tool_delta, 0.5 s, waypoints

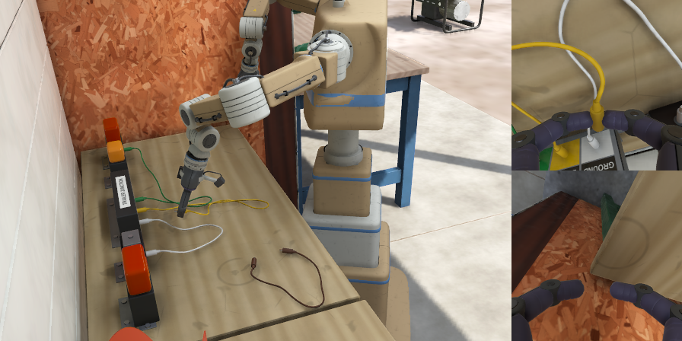R -87 713 1852, -19 95 24, -79 0 -61, 24, tips 0 -20 130, 0 20 130. L -251 767 1196, -35 94 -7, -3 -8 -100, 7, tips 0 13 129, 0 -11 130. Base. Camera 1631, -3 48 88, 100 6 0

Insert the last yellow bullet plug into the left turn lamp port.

R499500501i500500500 L500499500500500500493t500493496i500511493 B516524575
